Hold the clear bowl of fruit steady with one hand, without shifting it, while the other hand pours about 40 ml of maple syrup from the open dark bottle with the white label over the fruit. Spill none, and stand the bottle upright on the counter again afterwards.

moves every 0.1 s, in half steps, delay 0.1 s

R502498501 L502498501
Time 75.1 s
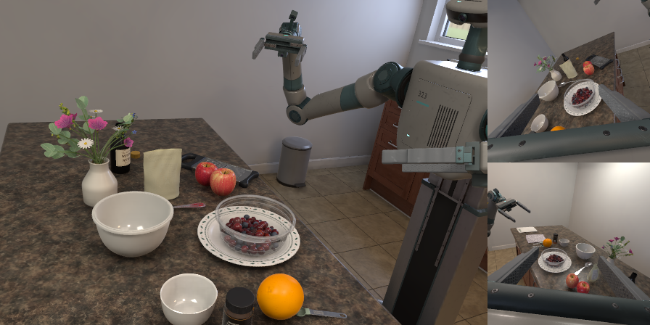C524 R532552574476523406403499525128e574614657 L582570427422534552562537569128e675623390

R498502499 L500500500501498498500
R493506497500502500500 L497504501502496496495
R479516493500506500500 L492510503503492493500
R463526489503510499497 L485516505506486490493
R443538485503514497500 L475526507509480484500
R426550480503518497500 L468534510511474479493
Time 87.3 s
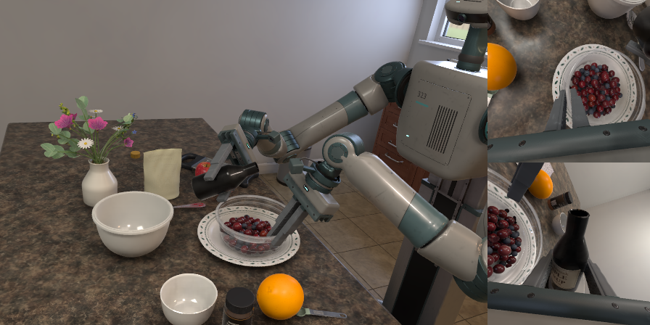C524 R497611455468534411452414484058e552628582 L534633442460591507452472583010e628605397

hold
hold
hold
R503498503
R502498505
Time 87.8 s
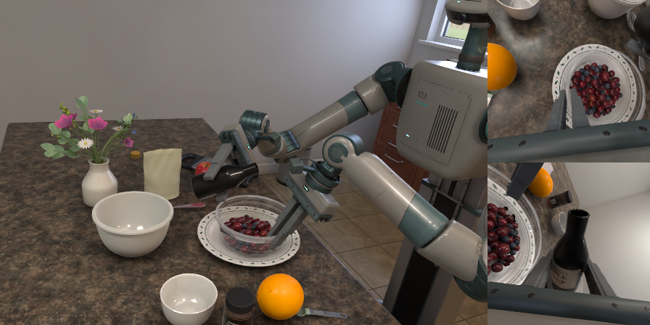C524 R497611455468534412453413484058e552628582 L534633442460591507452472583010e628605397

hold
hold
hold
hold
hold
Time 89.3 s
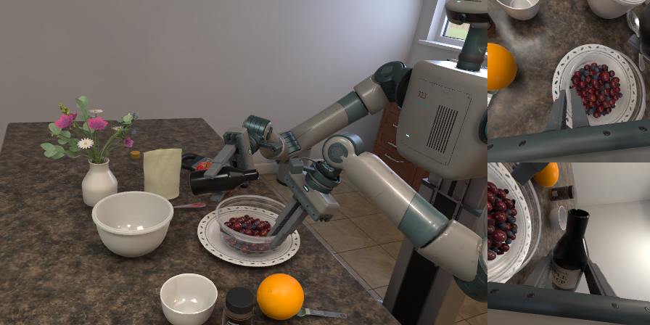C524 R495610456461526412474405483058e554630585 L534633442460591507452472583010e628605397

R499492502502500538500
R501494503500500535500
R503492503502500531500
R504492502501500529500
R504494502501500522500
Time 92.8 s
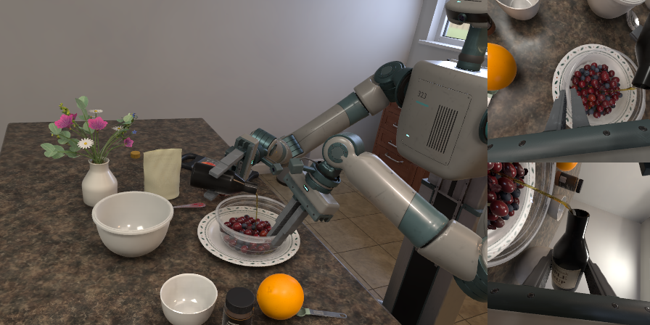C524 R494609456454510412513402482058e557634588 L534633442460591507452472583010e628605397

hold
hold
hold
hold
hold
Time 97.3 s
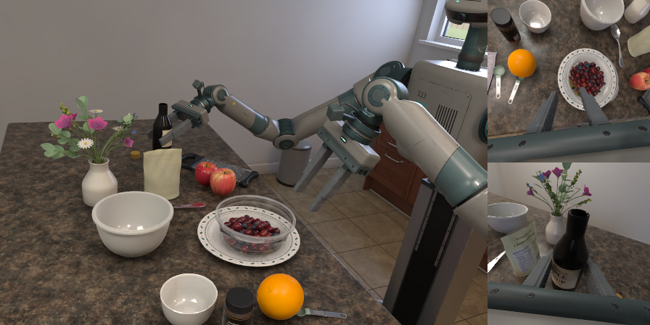C524 R442618539436541435429501570058e555627613 L546603440460591507452472583048e631582387

R387546489501534503500
R399544483501530503500
R416542482501526503500
R438538483502520501500
R462532486502514501500
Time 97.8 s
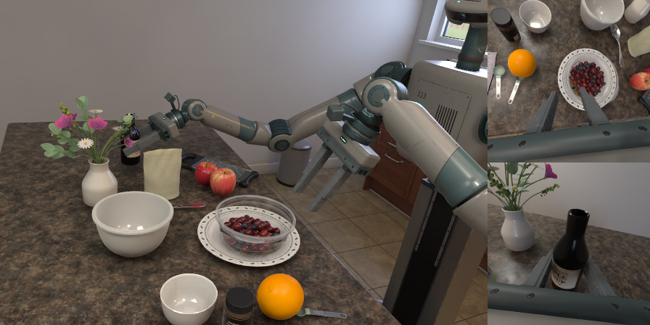C524 R417629538423541452448501585058e548623595 L546603440460591507452472583048e631582387

R480522490
R492512494
R499506497
hold
hold
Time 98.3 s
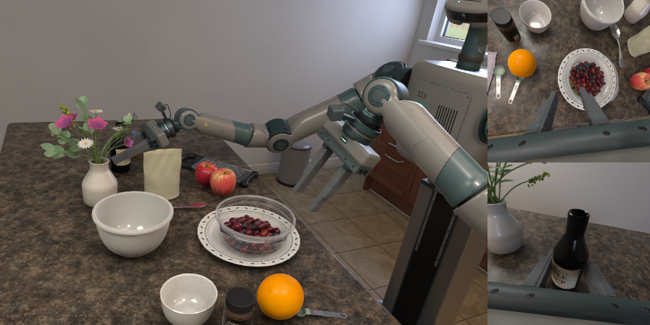C524 R411634536420541457453500588058e546620589 L547603440460591507452472583048e631582387

hold
hold
hold
R505496498
hold
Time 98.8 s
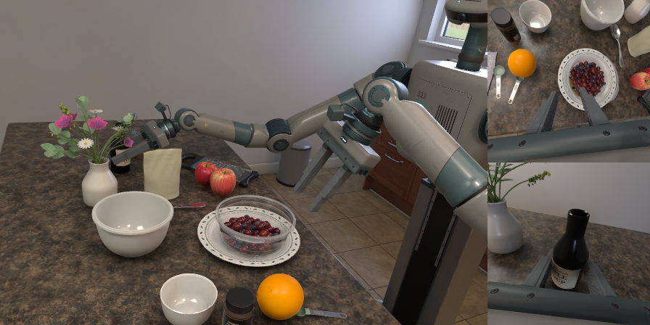C524 R411635536420541457453500588058e546621589 L547603440460591507452472583048e631582387

hold
hold
hold
hold
hold
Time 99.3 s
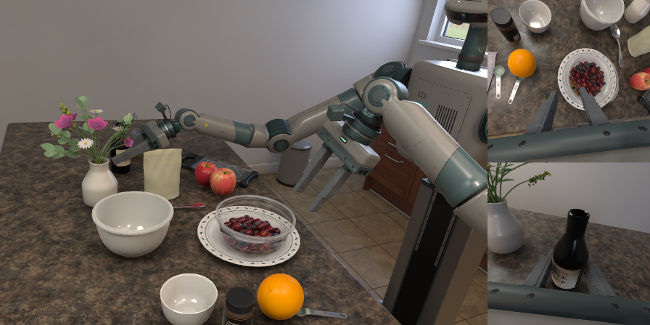C524 R411635536420541457453500588058e546621589 L547603440460591507452472583048e631582387

R503496499500500500540
R503496499500500500540
R503498499500500500533
hold
hold
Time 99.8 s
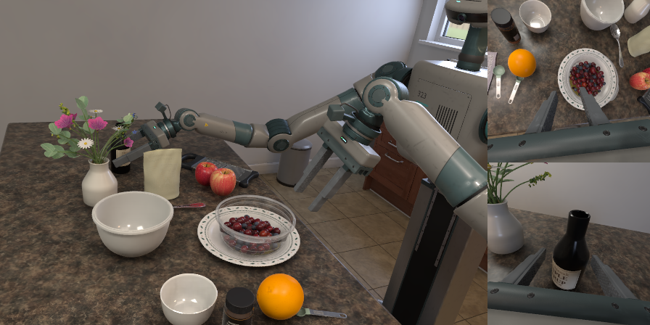C524 R411635536420541457453500588099e546621589 L547603440460591507452472583048e631582387

hold
R506496502
R511492505
R520488510
R533478518
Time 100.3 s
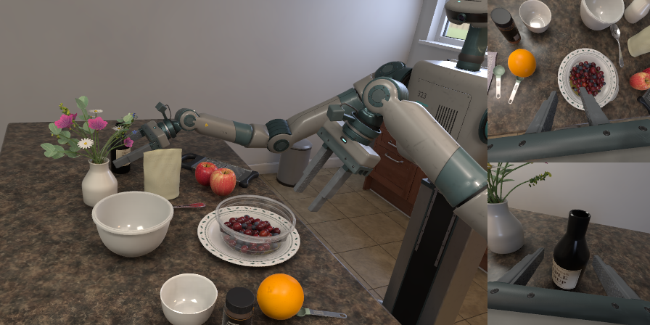C524 R411635536420541457453500588105e547621589 L547603440460591507452472583048e631582387

R548470525
R560458532
R570448536e529534540
R571436537
R569430538
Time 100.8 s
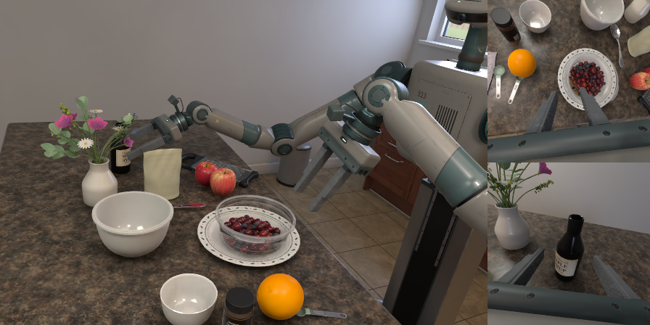C524 R422628541420541457453500588105e552628597 L547603440460591507452472583048e631582387

R562428533
R552436526
R538450518
R526466511
R513480505
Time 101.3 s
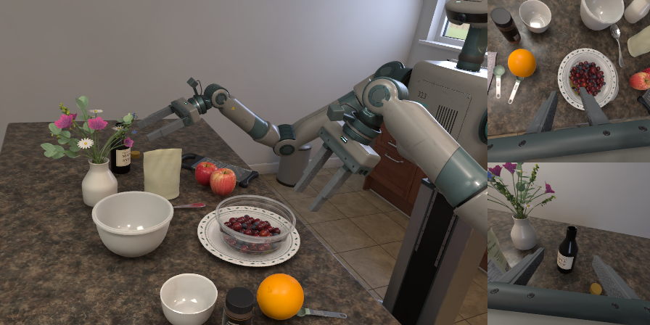C524 R434615548419541457453500588105e556630605 L547603440460591507452472583048e630582387

hold
hold
hold
hold
hold
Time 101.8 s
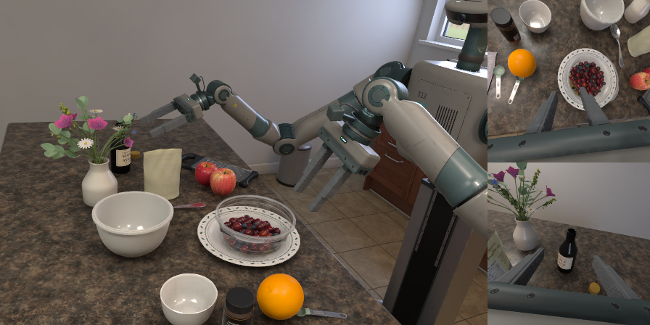C524 R435612548420541457453500588105e555630606 L546603440460591507452472583048e630582387

hold
R504498502
hold
hold
hold
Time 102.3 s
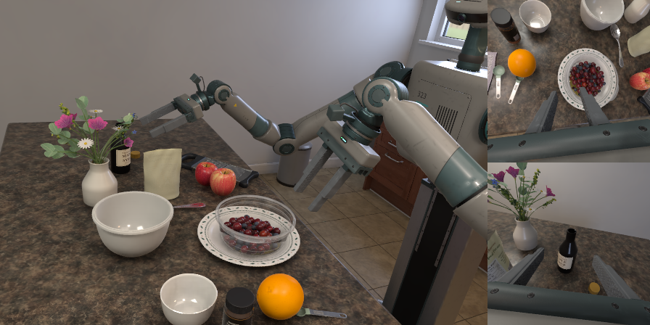C524 R435612548420541457453500588105e556630606 L547603440460591507452472583048e630582387

hold
hold
hold
hold
hold
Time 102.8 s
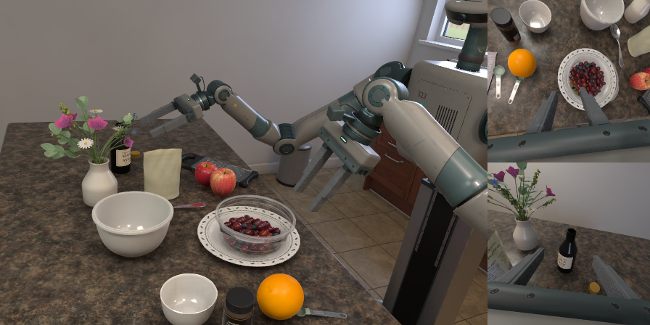C524 R436612549420541457453500588105e556630607 L547603440460591507452472583048e630582387

hold
hold
hold
hold
hold
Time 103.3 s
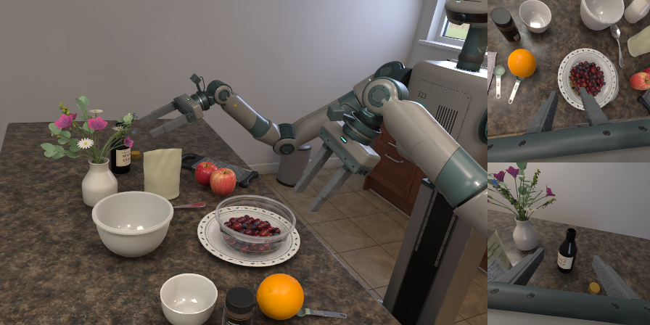C524 R436612549420541457453500588105e556630607 L547603440460591507452472583048e630582387

hold
hold
hold
hold
hold
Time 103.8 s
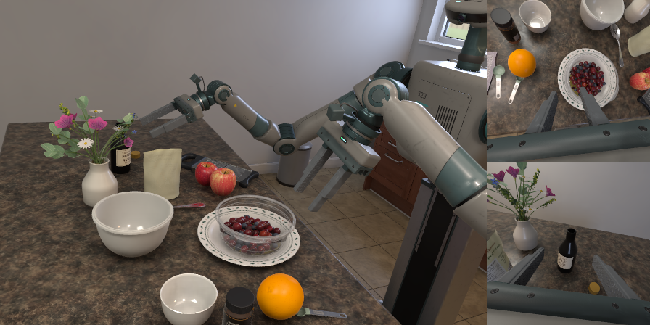C524 R436612549420541457453500588105e556630607 L547603440460591507452472583048e630582387

done
